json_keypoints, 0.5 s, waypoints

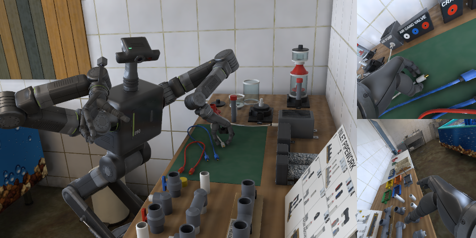R 365 -413 306, 87 -10 -49, -16 -99 -7, 96, tips 15 -12 123, 21 106 124, 4 106 125, -13 107 122, -28 104 102. L 393 185 19, 5 -2 -100, -75 -66 -2, 26, tips 15 -26 124, 24 -67 125, 7 -67 125, -10 -40 66, -22 -39 59. Base. Camera 1102 -1052 669, -57 75 -35, 81 58 -7
{"right": {"points": [260.5, -401.2, 364.0, 373.7, -356.3, 309.9, 355.6, -470.5, 301.5], "thumb": [14.9, -12.0, 123.1], "index": [21.1, 105.6, 124.2], "middle": [3.9, 106.3, 125.3], "ring": [-12.6, 106.7, 121.6], "little": [-28.2, 104.4, 102.2]}, "left": {"points": [387.3, 186.9, 139.1, 375.9, 169.3, 18.7, 410.7, 199.8, 19.9], "thumb": [14.9, -26.0, 124.1], "index": [23.8, -67.5, 125.1], "middle": [6.7, -67.3, 124.9], "ring": [-10.2, -40.2, 65.8], "little": [-21.7, -39.4, 59.3]}, "base": [0.0, 0.0, 0.000]}

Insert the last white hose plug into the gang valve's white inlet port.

{"right": {"points": [260.1, -401.2, 363.9, 373.4, -356.3, 309.8, 355.3, -470.6, 301.6]}, "left": {"points": [383.7, 188.4, 134.3, 377.5, 175.2, 14.1, 402.0, 196.5, 14.9], "thumb": [15.0, -32.3, 124.1], "index": [23.8, -59.9, 125.2], "middle": [6.7, -59.6, 124.9], "ring": [-10.3, -40.1, 65.8], "little": [-21.4, -39.7, 59.7]}}
